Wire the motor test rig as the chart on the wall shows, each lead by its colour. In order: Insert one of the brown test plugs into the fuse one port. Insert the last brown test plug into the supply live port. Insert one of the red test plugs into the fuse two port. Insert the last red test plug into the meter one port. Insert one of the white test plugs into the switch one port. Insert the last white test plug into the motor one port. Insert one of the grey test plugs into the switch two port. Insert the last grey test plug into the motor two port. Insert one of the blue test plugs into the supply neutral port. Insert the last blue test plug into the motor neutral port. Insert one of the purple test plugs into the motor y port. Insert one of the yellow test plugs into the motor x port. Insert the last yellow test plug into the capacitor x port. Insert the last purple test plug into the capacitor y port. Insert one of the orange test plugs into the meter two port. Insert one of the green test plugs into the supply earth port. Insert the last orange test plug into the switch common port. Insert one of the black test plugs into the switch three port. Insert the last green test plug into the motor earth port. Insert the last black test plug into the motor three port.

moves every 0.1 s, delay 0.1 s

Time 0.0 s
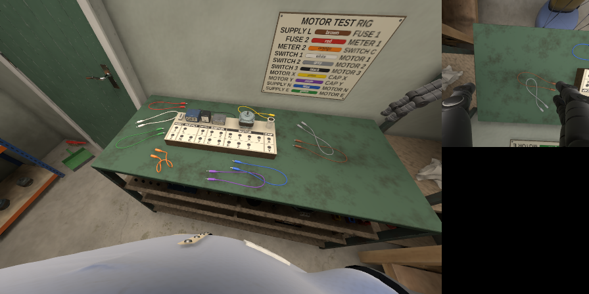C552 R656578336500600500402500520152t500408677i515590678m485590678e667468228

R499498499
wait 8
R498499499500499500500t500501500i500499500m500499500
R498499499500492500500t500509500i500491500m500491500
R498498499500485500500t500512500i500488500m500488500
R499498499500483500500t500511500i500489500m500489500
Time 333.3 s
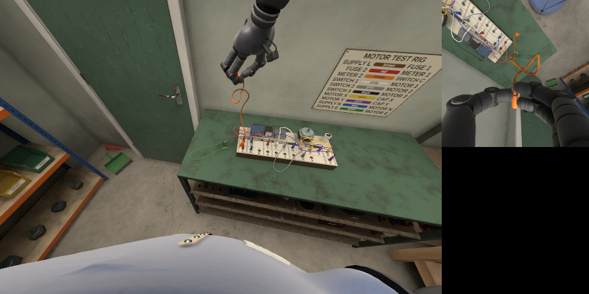C552 R516565374482593533412500452003t500485659i515506661m485514661e633476311

hold
hold
hold
hold
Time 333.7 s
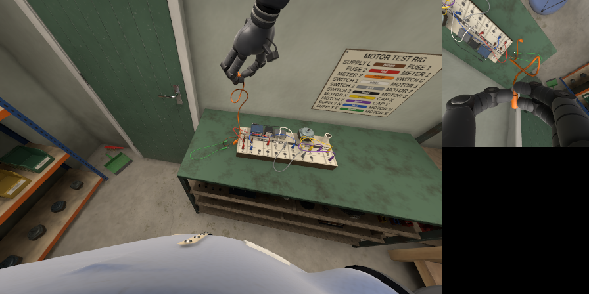C552 R516565374482593533412500452003t500485659i515506661m485514661e633476311

hold
hold
hold
hold
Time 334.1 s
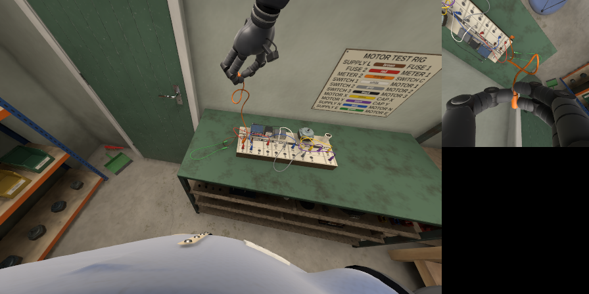C552 R516565374482593533412500452003t500485659i515506661m485514661e633476311

hold
hold
hold
hold
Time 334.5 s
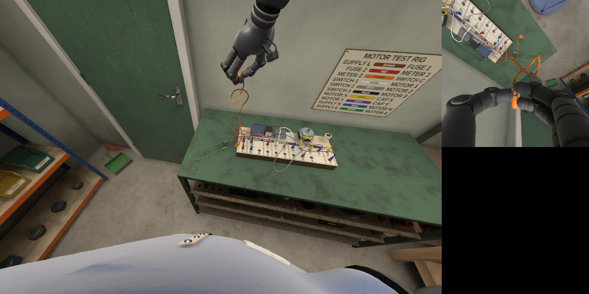C552 R516565374482593533412500452003t500485659i515506661m485514661e633476311

hold
hold
R501520496500509500500
R505540492499518500500
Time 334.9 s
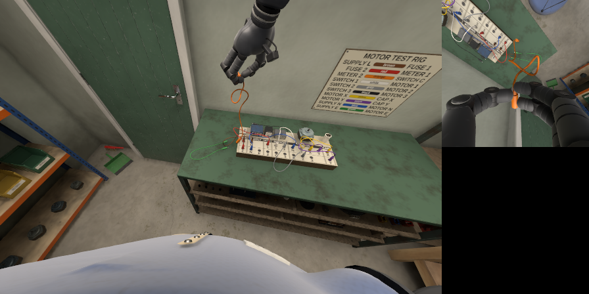C552 R516569374484593534410500457003t500485659i515506661m485514661e632477313

R508548488496522498500e485502513
R510547485491525497500t500504498i500496498m500496498e477491511
R513545485487529498500t500505497i500496497m500495497e482503516
R517546487483531499500i500495497e489514518
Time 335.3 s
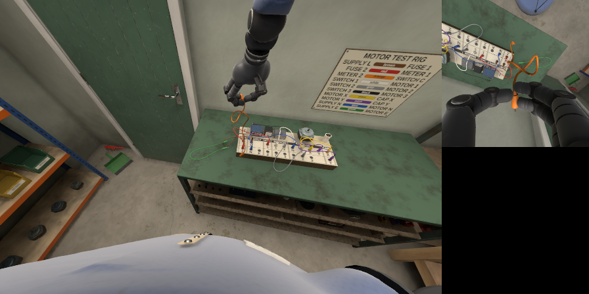C552 R522590368498597525400499495002t500485659i515506661m485514661e624478319

R522547492480533501500t500506497m500494497e502526517
R526546495478536504500t500507497i500494497e519540515
R529543497478537508500m500493497e538553507
R531539498479537511500e552559495
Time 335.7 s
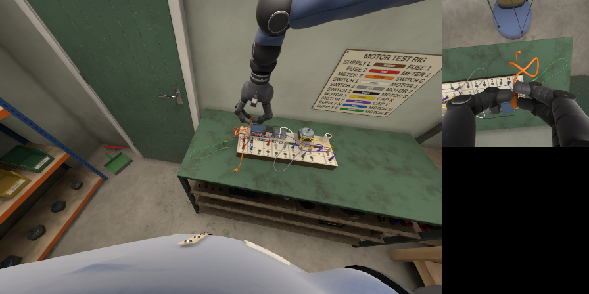C552 R534612365496600493412500548002t500485659i515506661m485514661e632494324

R531532499481536514500t500507496e560561482
R530527499483535516500i500494496m500493496e564562470
R527522500487531516500e561558462
R525520500490528516500e558556455
